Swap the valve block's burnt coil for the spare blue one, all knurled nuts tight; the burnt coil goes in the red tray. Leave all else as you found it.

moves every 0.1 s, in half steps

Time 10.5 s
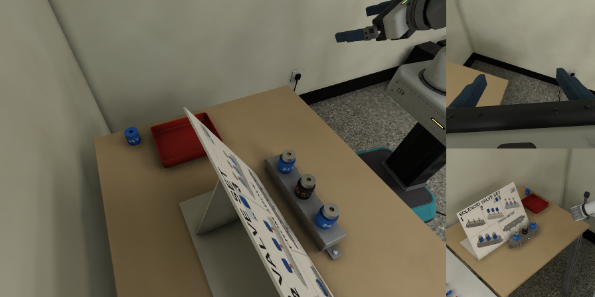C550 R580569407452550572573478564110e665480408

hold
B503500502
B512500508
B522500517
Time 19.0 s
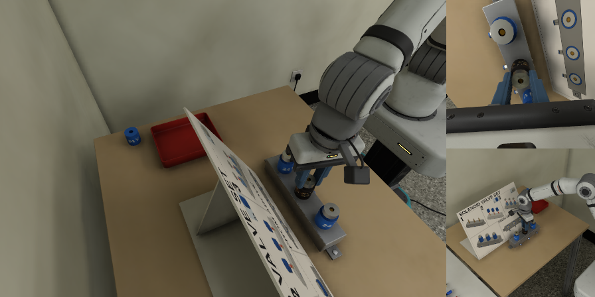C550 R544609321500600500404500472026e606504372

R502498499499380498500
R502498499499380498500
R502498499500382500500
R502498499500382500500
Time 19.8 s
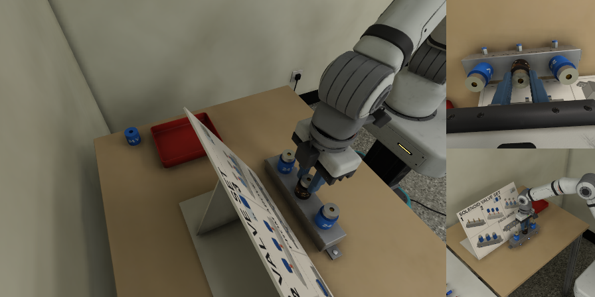C550 R544609321500600500549500413026e606504372

R502498499500382500500
R502498499500382500500
R502498499500382500500
R502498499500380500500
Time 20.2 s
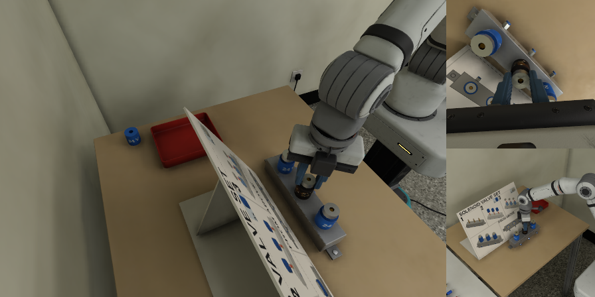C550 R544609321500600500599500483026e606504372

R502498499500380500500
R502498499500382500500
R502498499502382499500
R502498499502382499500
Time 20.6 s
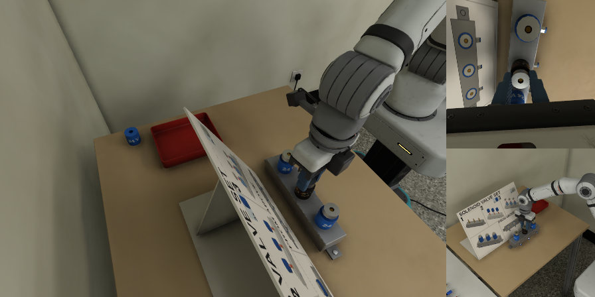C550 R544609321500600500581500558026e606504372

R502498499499382498500
R502498499499382498500
R502498499500382500500
R500498500500382500500
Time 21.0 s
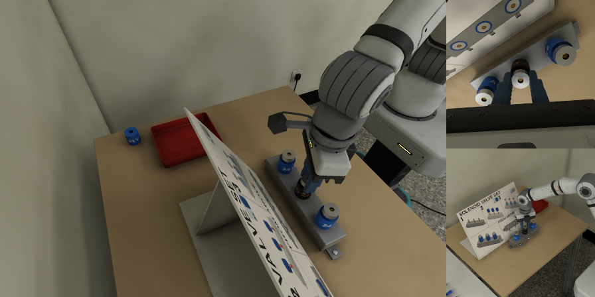C550 R544609321500600500494500600025e606504372

R500498500500390500500
R500498500500432500500
R500498500500476500500
hold
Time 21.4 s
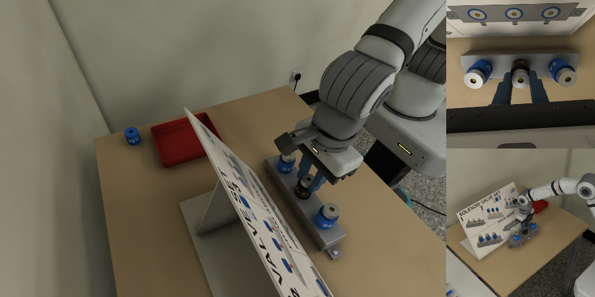C550 R544609321500600500454500589025e606504372

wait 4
R500496500
hold
hold
R500496500500500500515
hold
hold
hold
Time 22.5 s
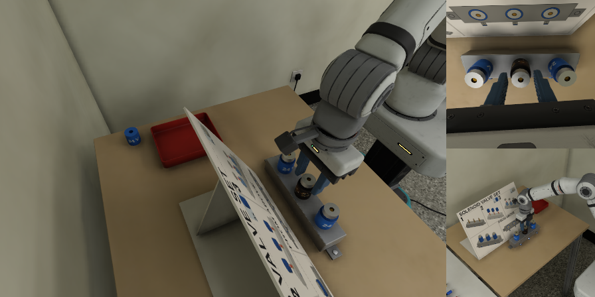C550 R544608321500600500454500589040e606504372

R502500499500526500500
R502500499500574500500
R500500500500608500500
R501500502500618500500
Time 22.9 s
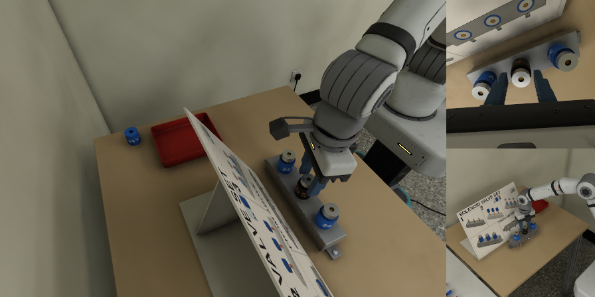C550 R544608320500600500501500600040e606504372

R501500502500618500500
R500500500500618500500
R500500500500618500500
R500500500500618500500
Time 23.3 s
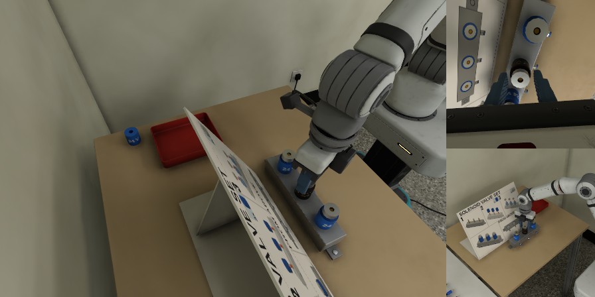C550 R544608321500600500578500562040e606504372

R500498500500618500500
R500500500500618500500
R500500500501618502500
R500498500500618500500
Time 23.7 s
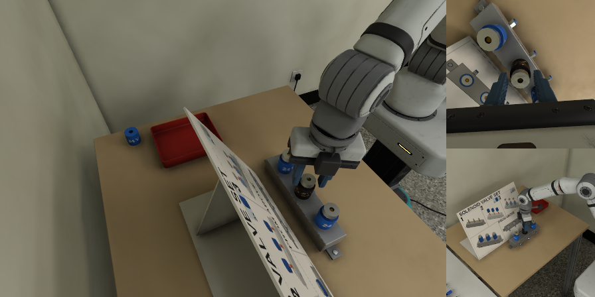C550 R544608321500600500597500477040e606504373

R500498500500618500500
R500500500500620500500
R502500499500620500500
R500500500500618500500
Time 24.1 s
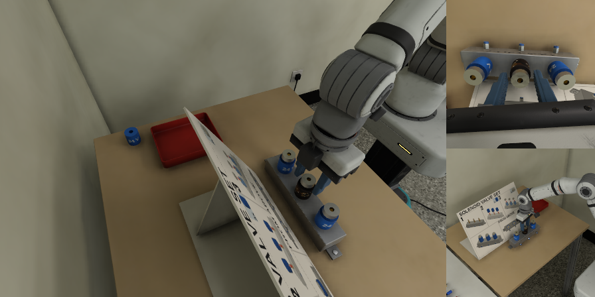C550 R544608320500600500542500409040e606504372

R500500500500618500500
R500500500500618500500
R501500502500618500500
R501500502500618500500
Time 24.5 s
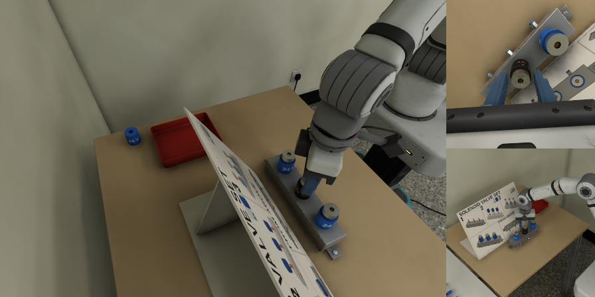C550 R544608321500600500456500410040e606504372

R500498500500618500500
R500498500500618500500
R500500500500618500500
R500500500501618502500
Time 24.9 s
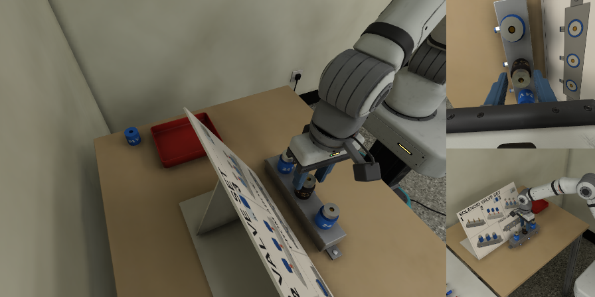C550 R544608321500600500405500468040e606504372

R500500500501592502460
R500500500500544500500
hold
hold
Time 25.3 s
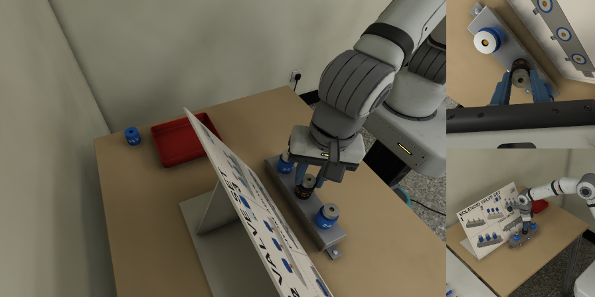C550 R544608321500600500402500520027e606504372

R502498499500500500500
hold
R502498499500474500500
R502498499500426500500
